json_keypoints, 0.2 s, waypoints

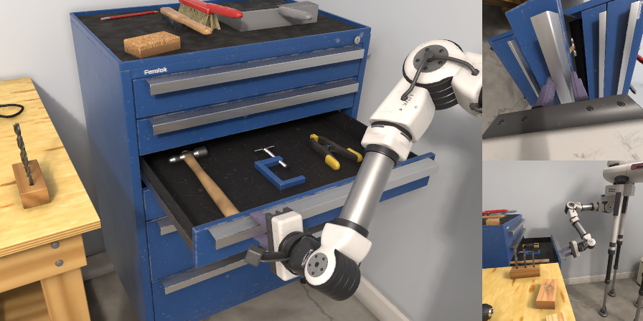R 368 546 65, 69 66 -29, 21 20 96, 30. Camera -328 404 628, 83 22 -51, 27 -96 3
{"arm": {"points": [285.2, 466.8, 99.2, 363.3, 541.1, 40.8, 373.7, 551.1, 89.1]}}

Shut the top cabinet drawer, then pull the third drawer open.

{"arm": {"points": [252.0, 435.0, 101.6, 329.2, 509.9, 44.4, 338.6, 518.8, 84.0]}}
